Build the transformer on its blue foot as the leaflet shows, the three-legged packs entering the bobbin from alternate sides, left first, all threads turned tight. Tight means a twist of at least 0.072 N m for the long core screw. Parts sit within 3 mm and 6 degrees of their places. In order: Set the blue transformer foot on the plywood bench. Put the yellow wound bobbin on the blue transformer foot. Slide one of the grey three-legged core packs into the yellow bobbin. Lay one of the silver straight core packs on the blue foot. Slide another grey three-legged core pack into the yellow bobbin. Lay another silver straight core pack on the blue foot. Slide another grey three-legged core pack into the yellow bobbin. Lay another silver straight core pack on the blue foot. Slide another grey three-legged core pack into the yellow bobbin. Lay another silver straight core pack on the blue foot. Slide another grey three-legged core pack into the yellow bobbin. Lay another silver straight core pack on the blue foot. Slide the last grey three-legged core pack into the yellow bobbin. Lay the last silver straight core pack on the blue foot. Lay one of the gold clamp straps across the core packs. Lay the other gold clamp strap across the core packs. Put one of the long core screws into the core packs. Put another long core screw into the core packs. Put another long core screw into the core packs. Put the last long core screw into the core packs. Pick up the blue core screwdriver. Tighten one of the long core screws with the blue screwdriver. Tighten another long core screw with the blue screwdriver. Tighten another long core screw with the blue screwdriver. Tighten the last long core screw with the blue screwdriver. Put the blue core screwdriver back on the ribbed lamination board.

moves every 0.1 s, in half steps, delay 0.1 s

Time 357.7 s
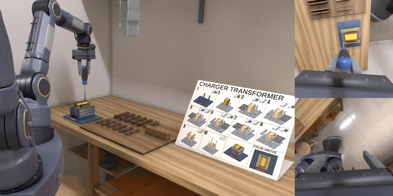C514 R490510404500600500521500402110e417479399 L418571629499600503408500461031e397494555

L499502497498572499500
hold
hold
hold
L499494497500490500500
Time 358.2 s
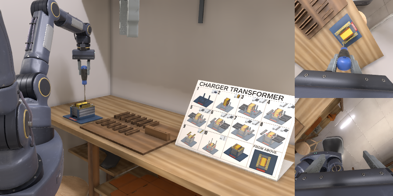C514 R490510404500600500521500402110e417479399 L418571629500600503400500491031e396494555

L499488497498474499500
L497486496498438499500
L496492498500404500500
L497496496500388500500
L497498496500382500500
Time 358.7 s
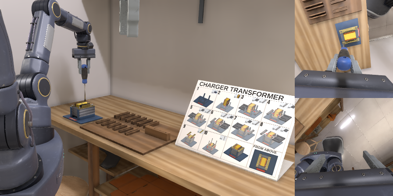C514 R490510404500600500521500402110e417479399 L418570629499600502425500434031e398494554

L497498496500382500500
L497498496500384500500e503502504
L498498495500384500500
L498498495500384500500
L500498496500384500500
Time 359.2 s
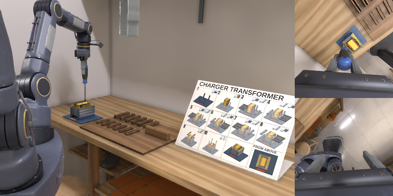C514 R490510404500600500521500402110e417479399 L418570628498600500521500402031e400494554

L499496497500382500500
L499496497500382500500
L499498497500386500500
L500498496500382500500
L500498496500384500500
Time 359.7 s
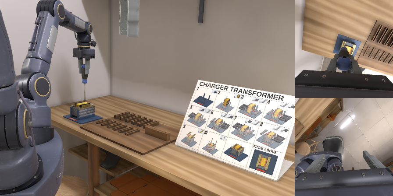C514 R490510404500600500521500402110e417479399 L418570628499600498596501471031e402494555

L499498497501382498500
L501498498501382498500
L501498498500384500500
L500498500500386500500
L500496500500382500500
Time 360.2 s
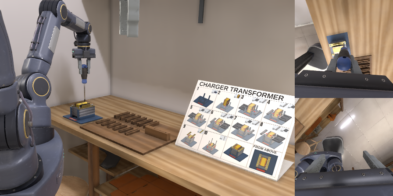C514 R490510404500600500521500402110e417479399 L419570628501600498571500570031e405494554

L498496499500384500500
L498498499500384500500
L498500499501392498500
L498504499502432501500
L496510498502482501500
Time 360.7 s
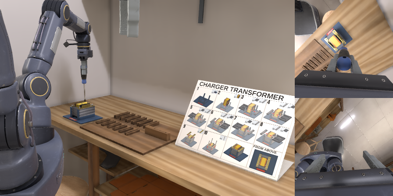C514 R490510404500600500521500402110e417479399 L419570629502600500486500599031e408494553

L499510497500546500500
L497504496500594500500
L498502495500616500500
L496502495500622500500
L497502496499620502500
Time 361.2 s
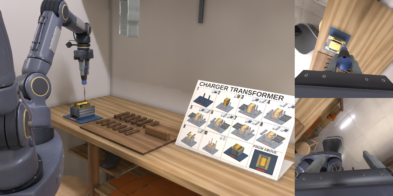C514 R490510404500600500521500402110e417479399 L419571628502600499558499581031e406494554

L497502496499622502500
L496502498499624502500
L495502497500622500500
L495502497500622500500
L496502498500622500500
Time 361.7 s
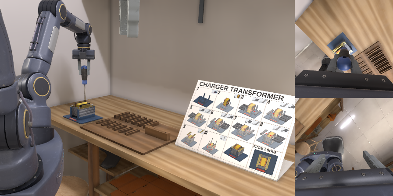C514 R490510404500600500521500402110e417479399 L418571628500600499599500486031e403494554

L496502498499624502500
L498502499499622502500
L498502499500620500500
L497502501500624500500
L498502499500622500500
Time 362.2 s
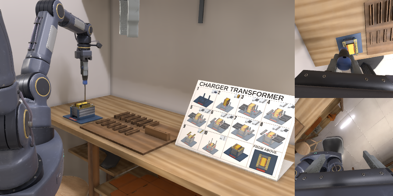C514 R490510404500600500521500402110e417479399 L418571628498600500531501405031e400494555

L498502499500622500500
L498502499500620500500
L500502500498624499500
L500502500500622500500
L501502498500622500500
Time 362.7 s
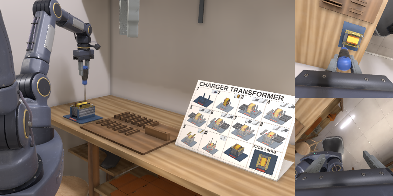C514 R490510404500600500521500402110e417479399 L418571629499600502430500428031e398494555

L501502498500610500500
L501502498500588500500
L499502497498552499500
hold
L499502497500506500500
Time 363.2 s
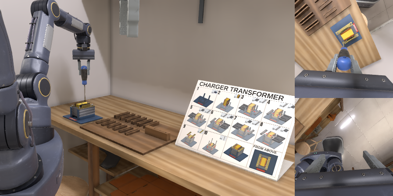C514 R490510404500600500521500402110e417479399 L418571629500600503402500483031e396494555

hold
hold
L499494497498492499500
L499488497498474499500
L497486496498436499500
